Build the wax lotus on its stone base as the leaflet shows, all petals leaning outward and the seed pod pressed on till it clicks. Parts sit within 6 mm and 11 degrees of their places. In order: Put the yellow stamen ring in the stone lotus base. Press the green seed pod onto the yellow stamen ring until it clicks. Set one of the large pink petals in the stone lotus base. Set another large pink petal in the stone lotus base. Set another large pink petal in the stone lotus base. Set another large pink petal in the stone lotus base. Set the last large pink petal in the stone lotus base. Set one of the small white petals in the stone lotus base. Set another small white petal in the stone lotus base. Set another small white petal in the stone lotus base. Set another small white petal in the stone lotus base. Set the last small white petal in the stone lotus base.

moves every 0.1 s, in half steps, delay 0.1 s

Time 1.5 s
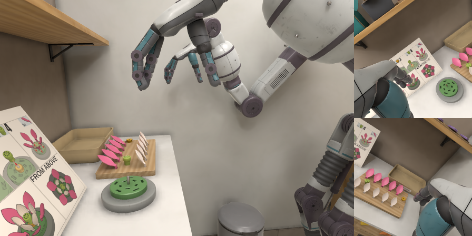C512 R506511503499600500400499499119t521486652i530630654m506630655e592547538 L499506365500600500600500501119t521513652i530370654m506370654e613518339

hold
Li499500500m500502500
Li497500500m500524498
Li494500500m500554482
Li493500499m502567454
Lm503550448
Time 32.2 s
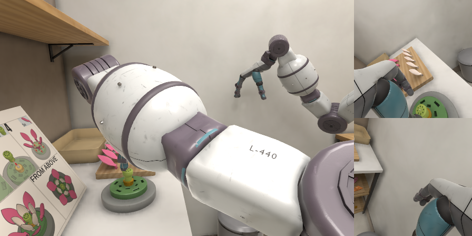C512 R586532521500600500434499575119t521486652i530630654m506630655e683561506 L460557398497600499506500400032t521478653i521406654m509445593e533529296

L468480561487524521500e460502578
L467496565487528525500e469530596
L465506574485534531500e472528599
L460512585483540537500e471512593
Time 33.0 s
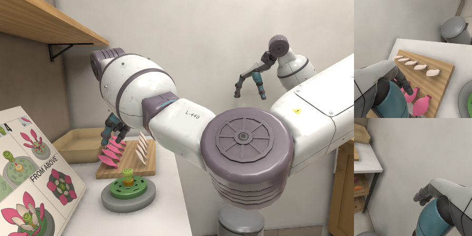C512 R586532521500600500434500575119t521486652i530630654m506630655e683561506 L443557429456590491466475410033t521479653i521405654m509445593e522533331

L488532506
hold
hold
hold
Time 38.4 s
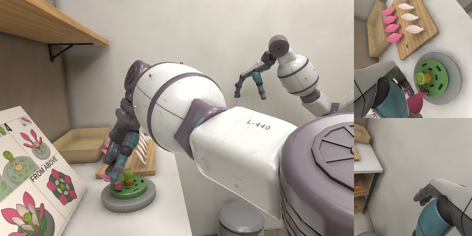C512 R586532521500600500434500575119t521486652i530630654m506630655e683561505 L456565381474580446550463421026t522473653i522410654m509444579e535528292

hold
L500504500
L500504500
L500506500
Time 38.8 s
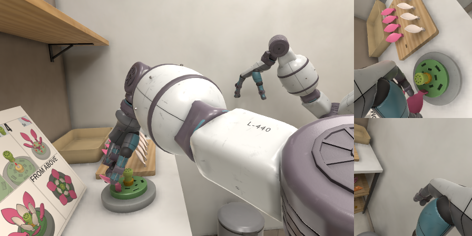C512 R586532521500600500434500575119t521486652i530630654m506630655e683561505 L456566381474580446550463421026t522473653i522410654m509444579e535528292

L500506500
L500508500
L500508500
L500508500
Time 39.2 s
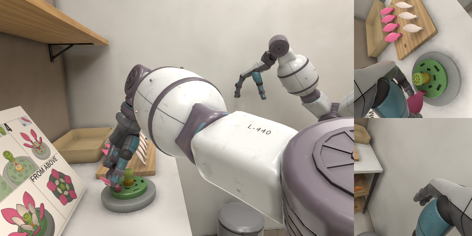C512 R586532521500600500434500575119t521486652i530630654m506630655e683561505 L456568381474580446550463421026t522473653i522410654m509444579e535529292

L500508500
L500508500
hold
hold
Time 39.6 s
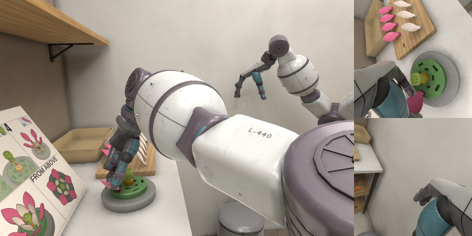C512 R586532521500600500434500575119t521486652i530630654m506630655e683561505 L456570381474580446550463421026t522473653i522410654m509444579e536529292

hold
Lt501495499i500505499
Lt500499500i500501500
Lt500501500i500499500
hold
Lt500501500i500499500
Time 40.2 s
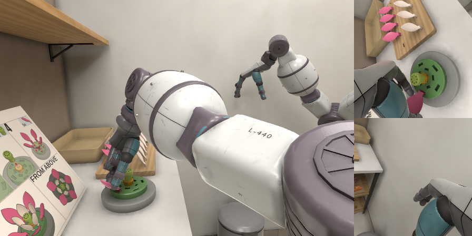C512 R586532521500600500434500575119t521486652i530630654m506630655e683561505 L456569381474580446550463421028t522475653i522408654m509444579e536529292

Lt500501500i500499500
Lt500503500i500497500
Lt500502500i500498500
Lt500503500m500501504
